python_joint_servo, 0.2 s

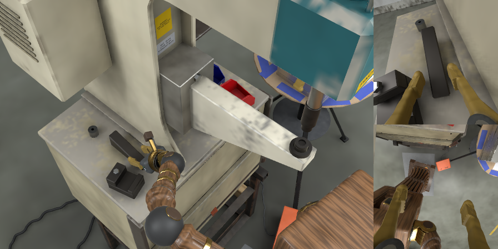R joints 166 22 41 76 -27 -105 31, 381 -206 376, -1 0 -100, 0 -100 0, 100. L joints 122 28 39 94 52 45 101, 663 237 49, 78 14 -61, 17 -98 0, 44. Torso joints 409. Camera -105 572 1355, 48 -33 -81, -61 -79 -3
right.servo_j([2.892, 0.377, 0.714, 1.326, -0.464, -1.839, 0.545])
right.gripper.move(0.100)
left.servo_j([2.125, 0.485, 0.687, 1.643, 0.910, 0.777, 1.764])
left.gripper.move(0.044)
torso.move(0.409)

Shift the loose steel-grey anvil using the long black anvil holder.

right.servo_j([2.895, 0.379, 0.714, 1.330, -0.463, -1.838, 0.546])
left.servo_j([2.072, 0.482, 0.688, 1.627, 0.850, 0.772, 1.809])
